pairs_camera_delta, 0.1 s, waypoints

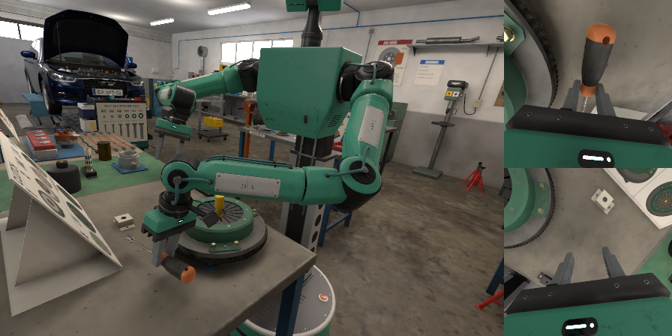R -284 -33 833, -25 97 4, -96 -25 -16, 50. L -202 202 566, -28 92 27, -51 9 -85, 27. Base. Camera 445, 9 -94 -33

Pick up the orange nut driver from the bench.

R: position x=+9 y=-7 z=-10 rotation rx=+1.1 ry=-4.8 rz=-1.8 | L: position x=+3 y=-8 z=-3 rotation rx=+2.1 ry=-2.9 rz=-0.8 grip=-27 | base forward=+0 left=+0 turn_left=+0.0
